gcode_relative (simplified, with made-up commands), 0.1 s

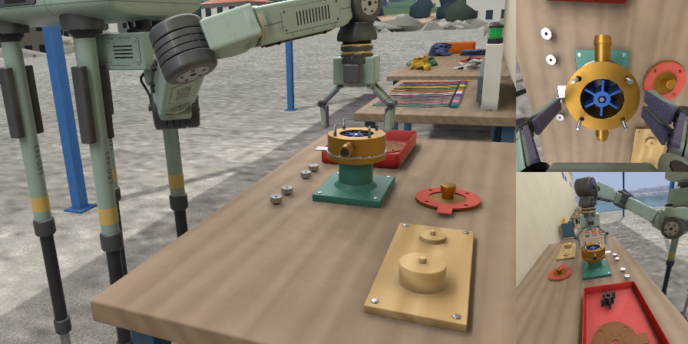R 663 12 139, 0 0 -100, 100 0 0, 120. Base. Camera 900 -967 350, -41 86 -29, 91 42 -5

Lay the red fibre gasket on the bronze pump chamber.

G91 G1 X6.9 Y-3.2 Z12.9 A0.0 B0.0 C0.0 S80.0
